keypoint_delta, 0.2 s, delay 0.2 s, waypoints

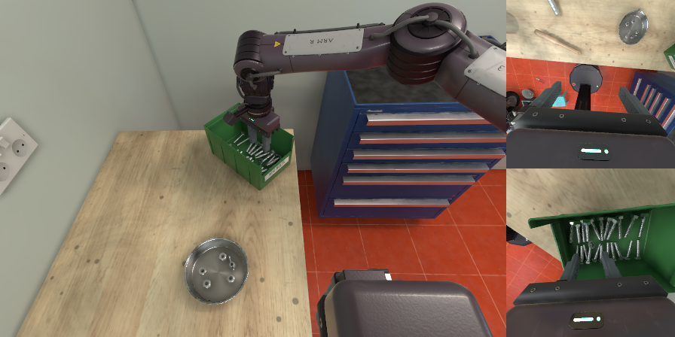R -8 541 514, 0 100 0, -70 0 71, 42. L 46 216 -31, 0 100 0, 3 0 100, 110. Camera 1543, -4 79 61, 100 5 0

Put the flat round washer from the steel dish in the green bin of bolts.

R499419500528499470474500529 L500500500500500499500500499
